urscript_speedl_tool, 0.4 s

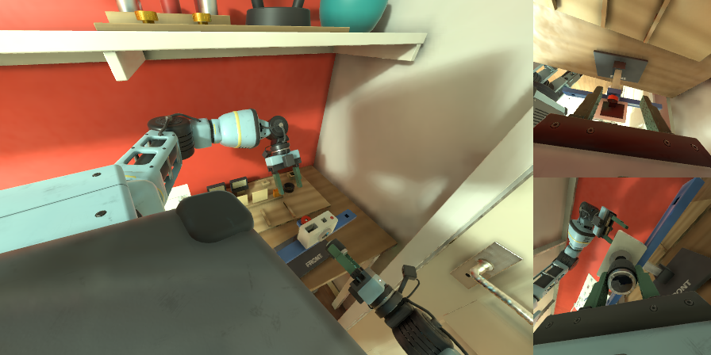R 187 453 251, -55 -4 84, 55 74 39, 45. L 83 416 464, 26 83 -50, 88 0 47, 66. Base. Head 51 39. Camera 616, 0 63 78, 100 0 0

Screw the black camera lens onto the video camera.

speedl(in_tool([0.012, 0.000, 0.009, -0.02, 0.09, 0.00]), a=5) # right
rq_move(174) # right
speedl(in_tool([0.000, 0.000, 0.000, 0.00, 0.00, 0.00]), a=5) # left
rq_move(102) # left
set_base([0.000, 0.000, 0.000])
set_head([0.00, 0.00])
